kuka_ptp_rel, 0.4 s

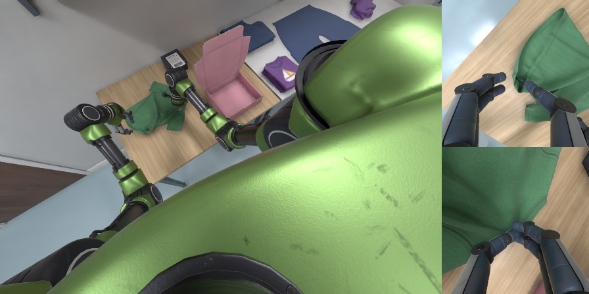R joints -9 21 86 20 -109 56, 626 -131 818, 39 -16 -91, 63 -67 39, 0, tips 0 0 143, 12 3 145, -12 2 145. L joints -2 16 108 26 -89 143, 591 155 912, 7 0 -100, 69 -72 5, 31, tips 0 24 146, 12 -23 147, -12 -24 146. Torso joints 583. Base. Camera 77 -29 1560, 26 -18 -95, -56 -83 0

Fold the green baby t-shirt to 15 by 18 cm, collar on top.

L: PTP_REL {A1 0.20, A2 -0.90, A3 -4.24, A4 2.39, A5 0.32, A6 -4.67}
L: GRIP(29.6)
L: SET_thumb({thumb_x 0.0, thumb_y 2.1, thumb_z 0.8})
L: SET_middle({middle_x 0.0, middle_y -0.2, middle_z 1.0})
